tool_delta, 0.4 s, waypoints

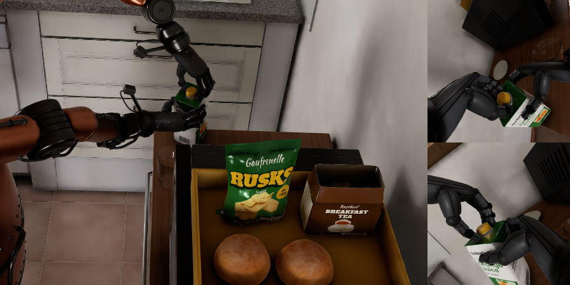R 31 995 1202, 50 6 86, 86 -4 -50, 59, tips 15 3 105, 17 74 105, 3 74 105, -9 74 102. L 34 960 1205, 6 100 8, -82 1 57, 34, tips 13 -16 104, 17 -63 105, 3 -63 105, -11 -64 102. Camera 2019, 6 68 73, 100 -9 0

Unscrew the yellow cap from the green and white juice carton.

R495500499500499501486t499548487i500475496m500486497r500493499 L500503501500500500488t500495500i500507500m500509500r500508500
